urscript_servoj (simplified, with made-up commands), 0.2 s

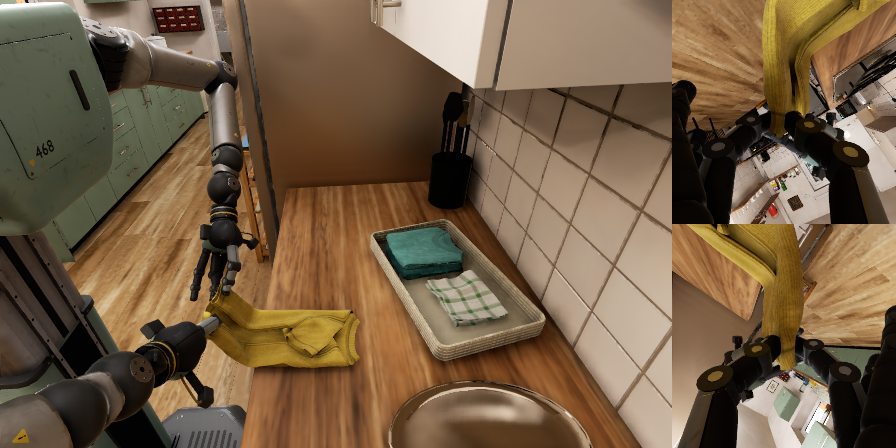R joints 56 71 -115 131 -6 -1 -99, 280 -80 1008, 10 82 -57, -76 -30 -57, 0, tips 0 -10 146, 23 87 141, 0 8 149, -23 84 143. L joints 57 63 -114 131 -8 -6 -94, 282 34 1009, 6 -81 -58, 76 -34 55, 0, tips 0 8 146, 23 -78 145, 0 -10 148, -23 -78 145. Torso joints 921. Base. Camera 524 -529 1524, 0 84 -55, 100 -3 -4
right: servoj([0.9771, 1.2409, -1.9997, 2.2875, -0.1066, -0.0156, -1.7279])
right: rq_move(255)
right: set_thumb([0.000, -0.010, 0.146])
right: set_index([0.023, 0.087, 0.141])
right: set_middle([0.000, 0.008, 0.149])
right: set_ring([-0.023, 0.084, 0.143])
left: servoj([0.9987, 1.0913, -1.9835, 2.2781, -0.1363, -0.1114, -1.6369])
left: rq_move(254)
left: set_thumb([0.000, 0.008, 0.146])
left: set_index([0.023, -0.078, 0.145])
left: set_middle([0.000, -0.010, 0.148])
left: set_ring([-0.023, -0.078, 0.145])
set_torso([0.921])
set_base([0.000, 0.000, 0.0000])

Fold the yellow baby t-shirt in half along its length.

right: servoj([1.0057, 1.2389, -1.9786, 2.2859, -0.1508, -0.0066, -1.6433])
right: set_thumb([0.000, 0.003, 0.140])
right: set_middle([0.000, -0.011, 0.140])
right: set_ring([-0.023, 0.089, 0.140])
left: servoj([1.0255, 1.0881, -1.9652, 2.2723, -0.1734, -0.0999, -1.5620])
left: rq_move(255)
left: set_thumb([0.000, -0.004, 0.140])
left: set_middle([0.000, 0.008, 0.140])
